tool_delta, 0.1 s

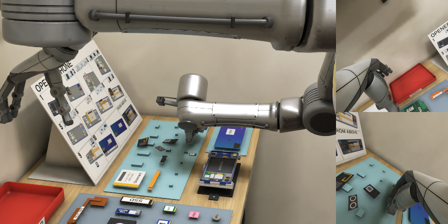R 51 720 1466, -6 100 4, 24 -3 97, 0, tips 18 42 124, 19 60 125, 6 47 80, -11 43 71. L -257 426 988, 0 100 0, 97 0 -23, 104, tips 9 10 133, 25 -112 135, 6 -113 135, -11 -113 131. Base. Camera 736, -1 39 92, 100 2 0

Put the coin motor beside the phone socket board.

R500500500500500500500t500503498i500498498m500500498r500500497 L500500500500500500500 B500500500
